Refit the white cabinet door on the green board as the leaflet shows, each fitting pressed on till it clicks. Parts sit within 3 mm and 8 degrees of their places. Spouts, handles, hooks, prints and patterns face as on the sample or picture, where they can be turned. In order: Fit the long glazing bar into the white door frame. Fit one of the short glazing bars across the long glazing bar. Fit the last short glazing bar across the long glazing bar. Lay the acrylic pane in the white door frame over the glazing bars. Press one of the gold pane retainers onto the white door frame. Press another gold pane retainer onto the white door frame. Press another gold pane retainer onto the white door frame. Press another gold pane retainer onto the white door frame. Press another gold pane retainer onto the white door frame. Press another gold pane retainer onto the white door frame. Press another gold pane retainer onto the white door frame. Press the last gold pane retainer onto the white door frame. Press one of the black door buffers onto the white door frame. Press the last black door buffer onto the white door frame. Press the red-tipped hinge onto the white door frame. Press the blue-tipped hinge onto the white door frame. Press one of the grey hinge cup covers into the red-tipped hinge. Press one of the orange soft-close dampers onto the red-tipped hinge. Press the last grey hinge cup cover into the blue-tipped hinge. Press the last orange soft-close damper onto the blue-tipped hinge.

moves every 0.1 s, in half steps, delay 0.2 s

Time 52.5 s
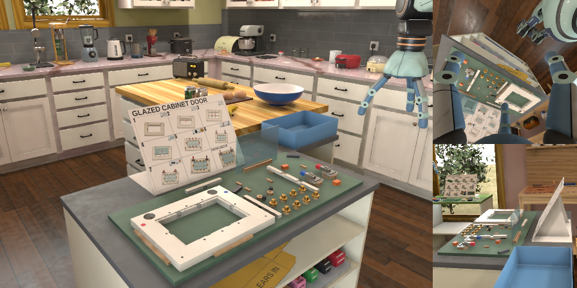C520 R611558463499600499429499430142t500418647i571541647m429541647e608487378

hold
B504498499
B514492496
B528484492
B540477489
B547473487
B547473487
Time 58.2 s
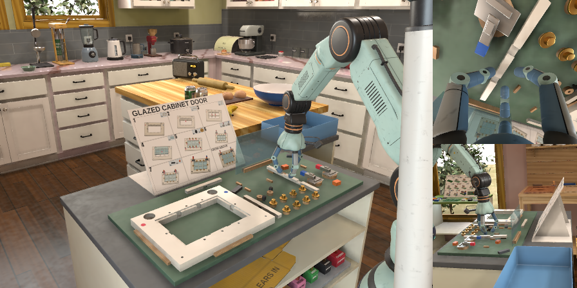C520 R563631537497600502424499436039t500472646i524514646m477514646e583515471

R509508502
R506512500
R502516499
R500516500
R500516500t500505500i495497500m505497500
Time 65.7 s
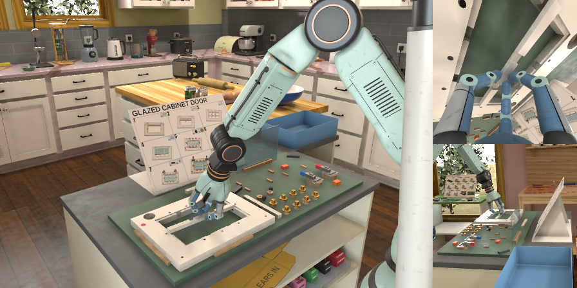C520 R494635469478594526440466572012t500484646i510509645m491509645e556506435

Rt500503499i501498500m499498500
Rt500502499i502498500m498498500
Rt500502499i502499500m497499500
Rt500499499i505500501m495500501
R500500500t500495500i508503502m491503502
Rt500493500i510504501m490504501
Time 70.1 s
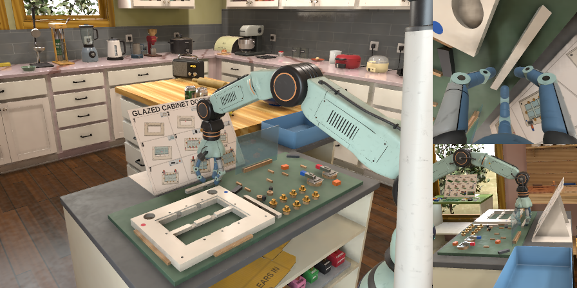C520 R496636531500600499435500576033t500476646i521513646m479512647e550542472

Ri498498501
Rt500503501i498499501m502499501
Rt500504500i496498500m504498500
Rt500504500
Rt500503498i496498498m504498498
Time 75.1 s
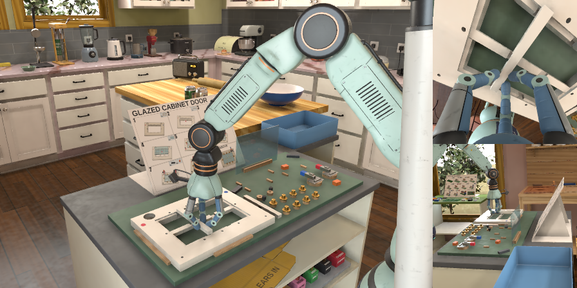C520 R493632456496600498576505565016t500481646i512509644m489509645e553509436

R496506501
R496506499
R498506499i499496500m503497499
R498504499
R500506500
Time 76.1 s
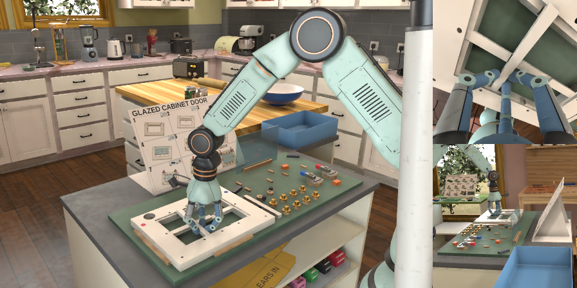C520 R493636455496600498576505565014t500482646i510509645m490509645e551511437

Rt500505498m500496498
hold
Rt500504499m500497499
Rt500501500i500499500m500499501
R500502500t500499500i501501500m499501501
Rt500497499i503502500m497502500
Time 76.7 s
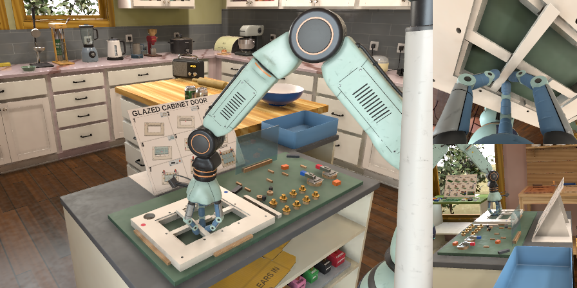C520 R493636456496600498576505565015t500481647i510509645m490509644e551511437

R500500500
Rt500498500i503501500m498501500
Rt500500501i504501501m496501501
Ri505500501m495501501
Rm495500501
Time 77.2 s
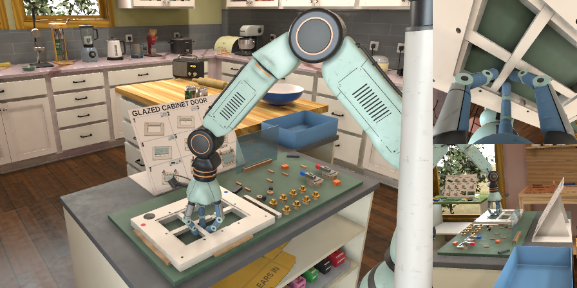C520 R493636456496600498576505565022t500478646i514511645m487511645e551511437

Ri503500501m496500501
hold
Ri502500501
Ri502500501
R500498500i503500501
R500484500
R500468500500496500500i502501501
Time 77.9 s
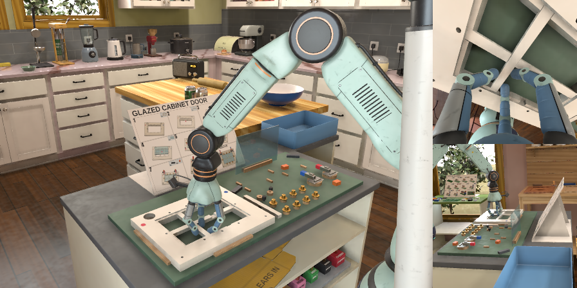C520 R493636455496600498576504565026t500479647i518511646m482511646e551511437

R501464502501484502500
R502472501501472502500t500497500i502502500m497501501
R507480504501464502500
R513486509501462502500
R518492512501462504500m499501500
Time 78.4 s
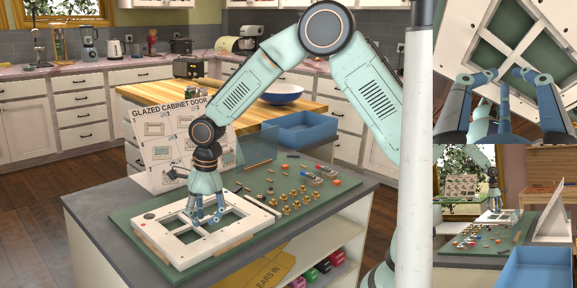C520 R493628456495600497563505577031t500476647i521512647m480511647e556507436

R522496511501462504500
R522496513501462502500
R522496513501462502500
R522498513501462504500
R522498513501462504500
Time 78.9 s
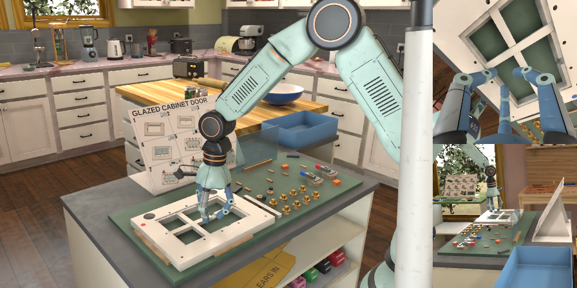C520 R499627459493600496532506595033t500476647i521513647m479512647e560504437

R522498513501462502500
R522496513502462501500
R522498513503462503500
R522498513501462504500
R522498513501462504500
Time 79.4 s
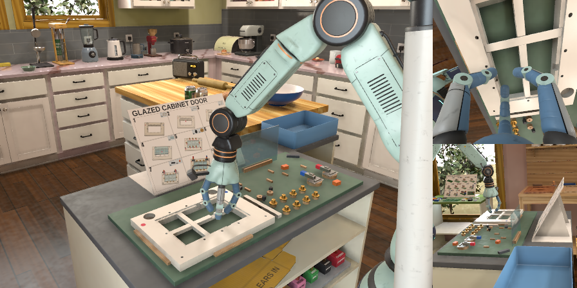C520 R505626462491599494496505600033t500476647i522513647m479512647e564502438

R522500513503462503500
R522500513503462505500
R523498515503462505500
R522498513503462503500
R522500513503462503500
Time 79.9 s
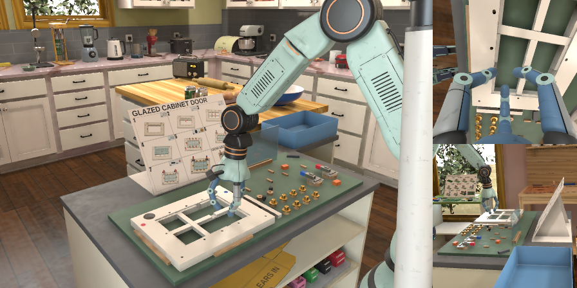C520 R511625466489599493461502592033t500476647i522513647m479512647e568501439

R522500513503462505500
R522500513503462505500
R524500512503462505500
R523500515503462503500
R523500515503462503500
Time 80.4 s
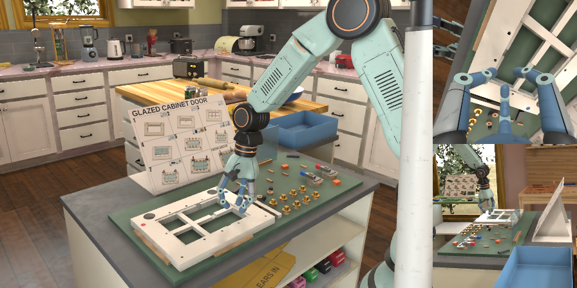C520 R517625469486599491431497572033t500476647i522513647m479512647e571499440

R522502513503464505500
R522502513503464505500
R522500513503462503500
R522500513503462503500
R522502513503462505500
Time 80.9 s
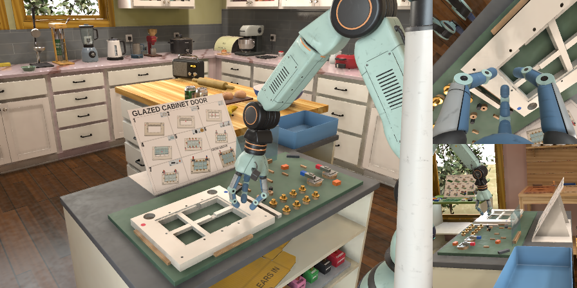C520 R523626473485598489411492544033t500476647i522513647m479512647e574499441

R522502513503462505500
R522504513503462505500
R522504513505462505500
R522504513505462505500
R522504513504462507500
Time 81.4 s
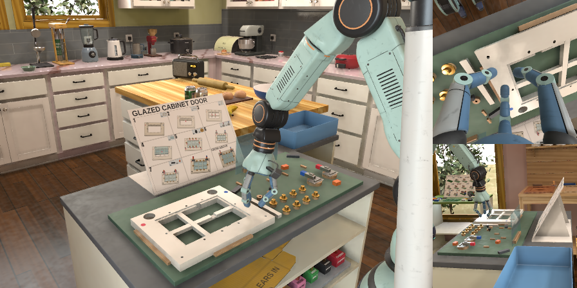C520 R528626476484598487402486510033t500476647i522513647m479512647e576499443

R522506513504464507500
R522508513506464507500
R522508513506462507500
R520508511506462507500
R520508511505462505500
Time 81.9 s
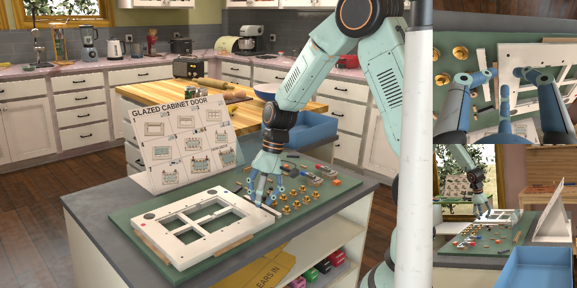C520 R534628479482597486406479475033t500476647i522513647m479512647e578499446

R522508511503462505500
R522508513504464507500
R520508511504468507500
R517506510505472505500
R510502506503482503500
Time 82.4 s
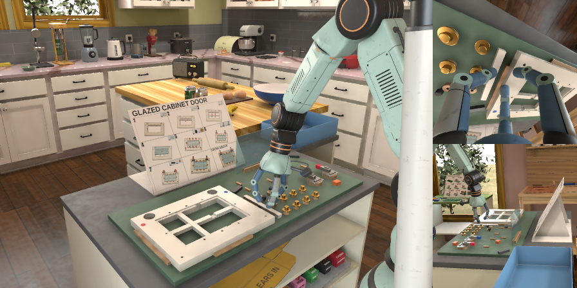C520 R540630482481597484421475444033t500476647i522513647m479512647e579500449

hold
R500500500
hold
R500502500
R499504498
R499510496499502498500
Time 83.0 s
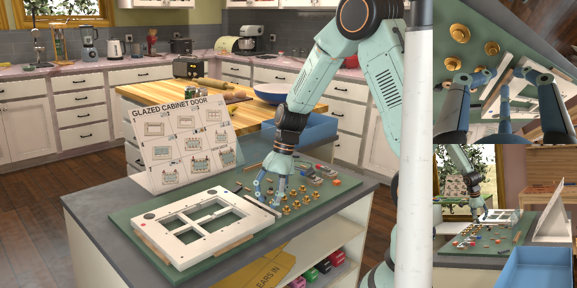C520 R541630483481597483426475438033t500476647i522513647m479512647e580500449

R499516496
R500520500500500500500
R500520500
R500516500t500506500i495497500m505497500
R500510500
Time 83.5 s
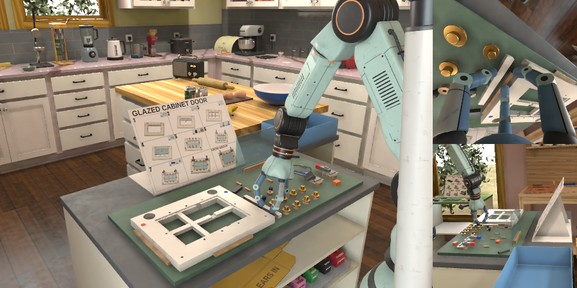C520 R541635483481597483426475438033t500476647i522513647m479512647e578502452

R500506500t500506500i495497500
Rt500502499i498499499m502499499
Rt500505498i494496497m506497497
Rt500506497i493495496m507496496
Rm506496497
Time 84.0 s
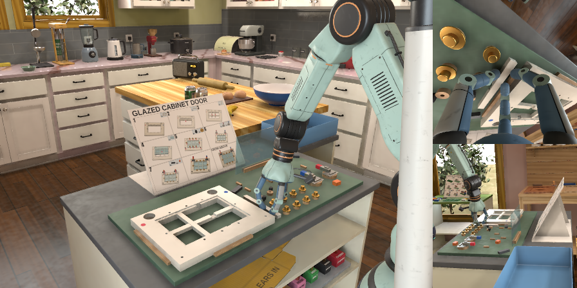C520 R541636482481597483426475438020t500482646i516510646m484509646e577503453

hold
Rm503497499
hold
hold
hold
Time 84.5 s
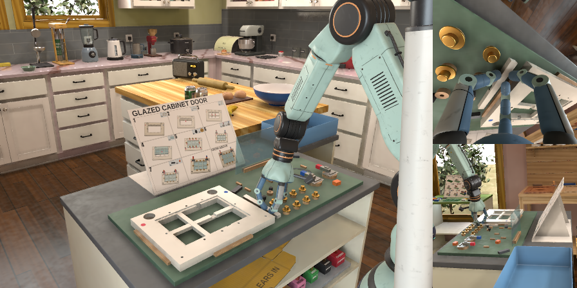C520 R541636482481597483426475438015t500484645i513509645m488509645e577503453

R500484500
R500466500
R495452497
R483446492499500502500
R451458478497500503500
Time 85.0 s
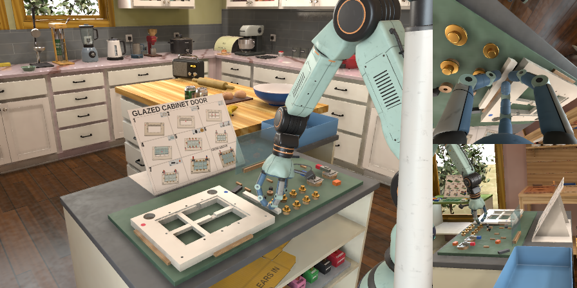C520 R541630482481597484426475438014t500484645i512509645m489509645e580500449

R419478462495500503500
R400492452495500505500
R398500451496500507500
R405512453496500507500
R414522457495500505500
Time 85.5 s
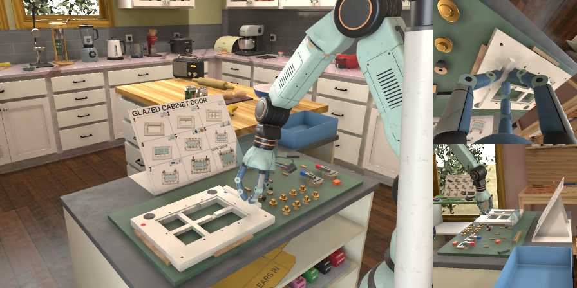C520 R520624473478595480427470439014t500484645i512509645m489509645e574500444

R433522468495500505500
R456518481
R479510491
hold
hold
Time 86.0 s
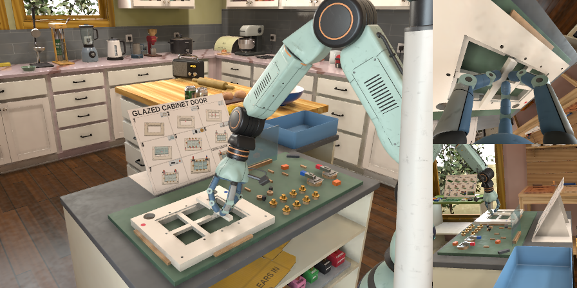C520 R505628465475594478428467440014t500484645i512509645m489509645e566504445

hold
R500510500495500505500
R501518502492500510500
R503516503
R502510501
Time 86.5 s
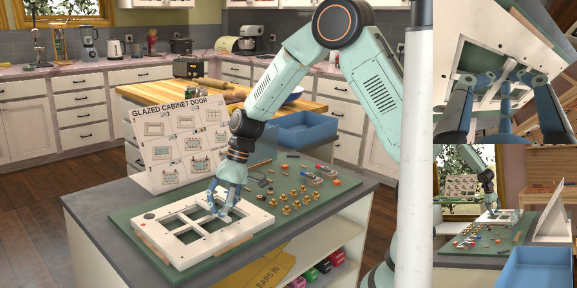C520 R505630465471592475429462441014t500484645i512509645m489509645e565505446

R503508497
R503508497
R504506501
R504506501
R502508501
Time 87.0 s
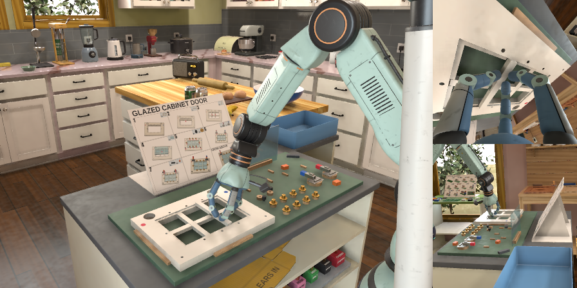C520 R505632465470592475429461441014t500484645i512509645m489509645e565506447

R501506502
R501508502
R499508502
R498508501
R499506498
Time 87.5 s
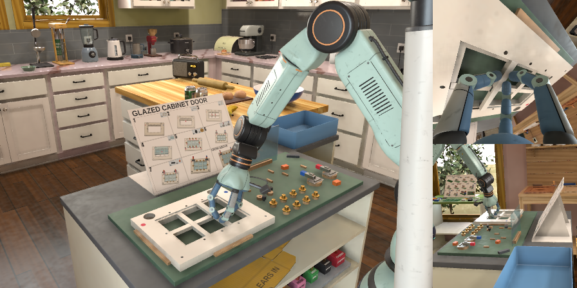C520 R505634466470592475429461441014t500485645i512509645m489509645e564507448

R499504498
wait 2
Ri498497499m500497499
Rt500499500i502499500m497499500
R500500500t500495501i506501501m493501501
Rt500494501i507502502m492502502
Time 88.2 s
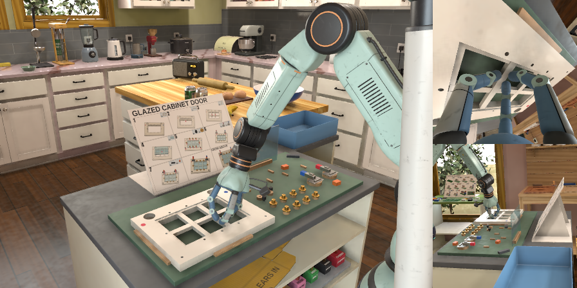C520 R505635466470592475429461441014t500484645i512509645m489509645e563508449

Rt500495501i507503502m492503502
Ri504502501m496502501
hold
hold
hold
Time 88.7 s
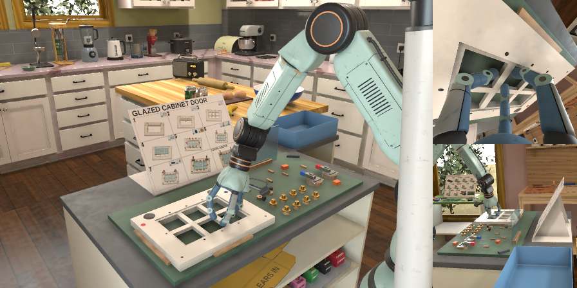C520 R505635466470592475429461441029t500478647i520511646m480511646e563508449

Ri500499500
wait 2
R500482500
R501462502500502500500i500501500
R503438510499512496500
R507420519497524490500
R510410530497532488500
R511406541496534486500
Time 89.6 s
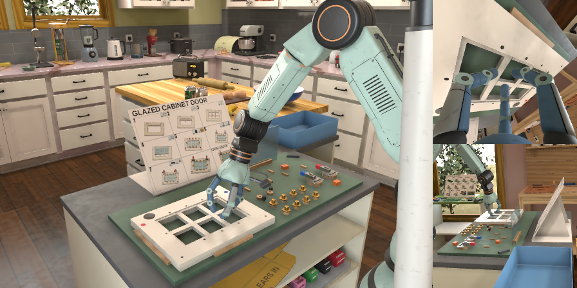C520 R506625467471593476425462446029t500478647i520511646m480511646e570502444

R514408544498534486500
R515412548498536486500
R518428559497536488500
R523446570499536488500
R527470584499538490500
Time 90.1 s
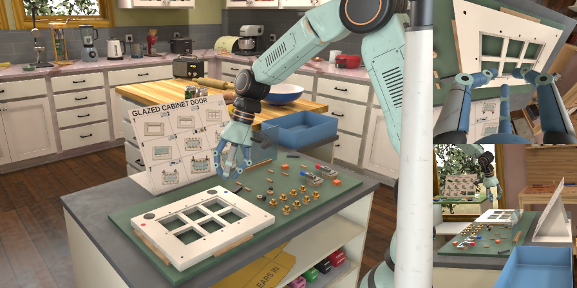C520 R510601479475595483408472474029t500478647i520512646m480511646e579496439

R529488592500536492500
R532496597502536491500
R533498601501538489500
R533500601502538491500
R533502601502536491500
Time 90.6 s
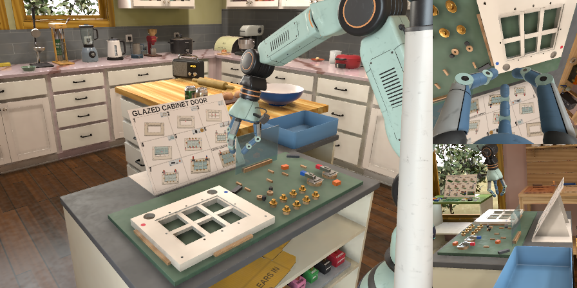C520 R518594503480597490402480507029t500478647i520512646m480511646e578500447

R533502601502536491500
R533502601502538491500
R531500601504538491500
R532500603504538491500
R533502601502536491500
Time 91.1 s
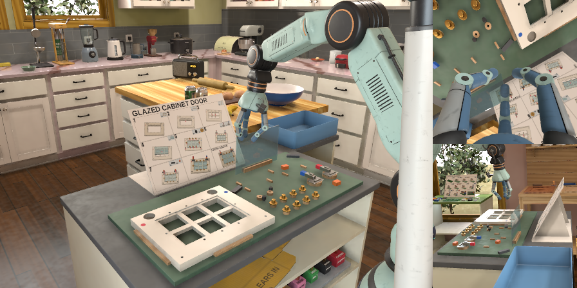C520 R527595530486599496409488541029t500478647i520512646m480511646e576510462

R533504599502536491500
R532506597504536493500
R529510592505534497500
R523510569505526497500
R514506546503518497500
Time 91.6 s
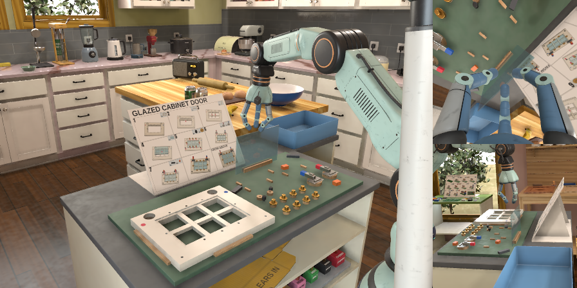C520 R536595558493600501428494569029t500478647i520512646m480511646e575528479

R506502521
hold
hold
R500498500
hold
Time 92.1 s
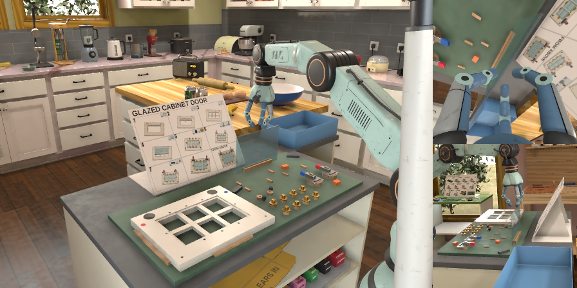C520 R539597566495600504436494576029t500478647i520512646m480511646e575535484

hold
R499510502502500501500
R497520505
R497528505
R497532503
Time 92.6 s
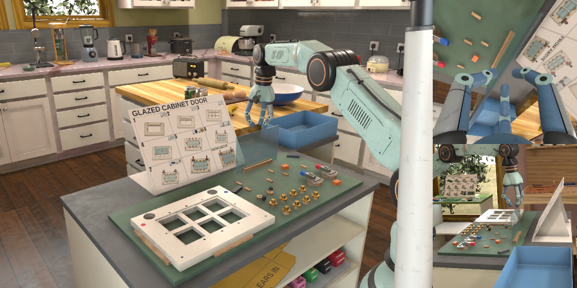C520 R538598567494600505436493576029t500478647i520512646m480511646e575535484

R498528501
R498522501t500505500i496497500m504498500
R498514501
R500506500t500505500m504498500
Rt500505500i496498500m504497500
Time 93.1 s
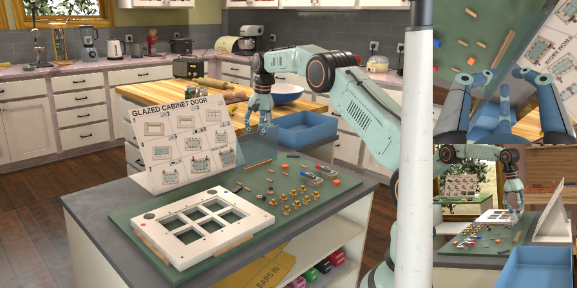C520 R538605567494600505436493576025t500480647i518511646m482511647e574536484

Rt500505500i496498500m504497500
Rt500505500i496498500m504497500
Rt500505500i496498500m504498500
Rt500505500i496498500m505498500
Rt500501500i496497500m505497500
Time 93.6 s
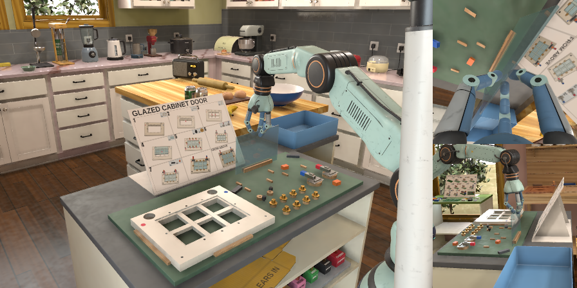C520 R538605567494600505436493576012t500488647i513507647m488507647e574536484

Ri495497500m505497500
Rt500499499i495496499m505496499
Ri495496499m501499499
Rt500506498i496497497m505496497
Rt500513494i489493492m512492492
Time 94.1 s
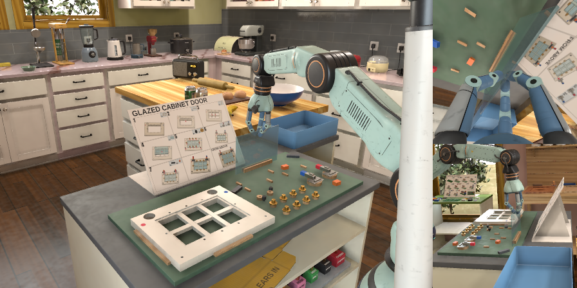C520 R538605567494600505436493576004t500487647i508505647m493505647e574536484

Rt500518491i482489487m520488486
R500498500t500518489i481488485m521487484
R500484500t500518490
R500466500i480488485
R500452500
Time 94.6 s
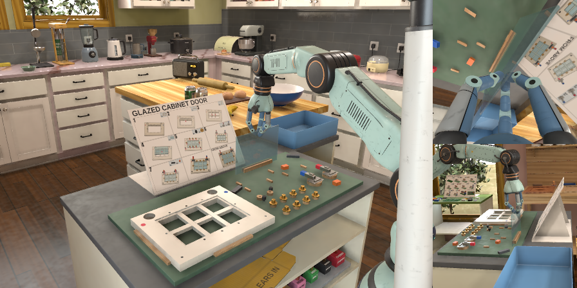C520 R538605567494600505436493576000t500490646i506504646m495504646e574536484

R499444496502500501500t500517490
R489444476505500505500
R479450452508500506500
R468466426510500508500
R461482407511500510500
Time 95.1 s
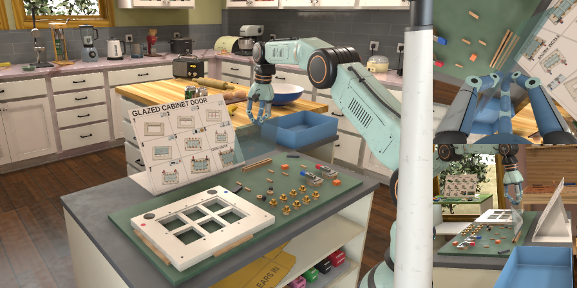C520 R536592564492599508436489576000t500490646i505504646m495504646e575526478

R459494401511500510500
R459496399509500510500
R459498399509500510500
R457498402508500508500
R457498400510500508500
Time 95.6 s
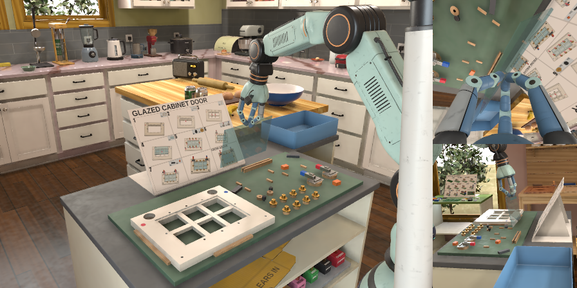C520 R525589539484597518438476574000t500490646i505504646m495504646e578504454

R457498402511500510500
R459498401509498510500
R459500399509498510500
R457500402509500510500
R457498402509500510500
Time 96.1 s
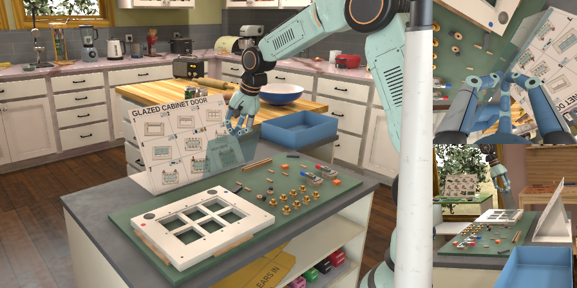C520 R514589513476593528440464571000t500490646i505504646m495504646e582494436

R457498400509500510500
R457502400509500510500
R457512402509500510500
R460524405511500510500
R465540414509500510500
